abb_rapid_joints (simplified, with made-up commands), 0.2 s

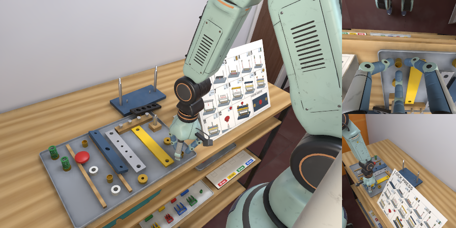R joints -8 25 137 -3 13 -53, 320 49 35, 0 0 -100, 44 90 0, 28, tips 0 -22 147, 19 11 146, -19 11 147. Torso joints 309. Base. Camera -29 428 612, 57 -52 -64, -61 -79 9
MoveAbsJ [-8.3,24.6,136.9,-2.7,13.2,-52.8], v10, fine, tool0;
g_MoveTo 28.0;
Set_thumb [0.0,-22.0,146.7];
Set_index [18.9,11.2,146.5];
Set_middle [-19.3,10.7,146.5];
Set_torso [309.2];
Set_base [0.0,0.0,0.0];

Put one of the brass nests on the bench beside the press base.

MoveAbsJ [-8.3,26.0,136.8,-3.1,11.8,-52.4], v50, fine, tool0;
g_MoveTo 27.8;
Set_thumb [0.0,-21.8,147.0];
Set_index [19.2,11.5,146.6];
Set_middle [-19.2,10.6,146.6];
Set_base [-0.1,0.0,0.0];
